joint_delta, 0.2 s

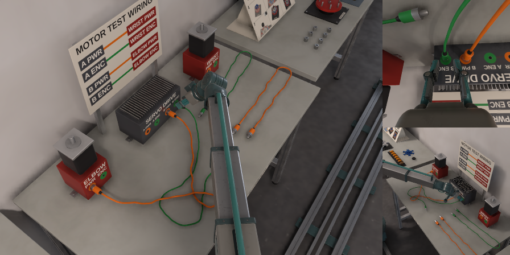R joints 52 85 208 202 33 -63 -61, 727 -683 84, 62 0 -79, 0 100 0, 32. Torso joints 648. Base. Camera 111 112 1152, 37 -51 -77, -81 -58 0

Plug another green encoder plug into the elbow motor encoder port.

R488509465465424574674506 B500500500
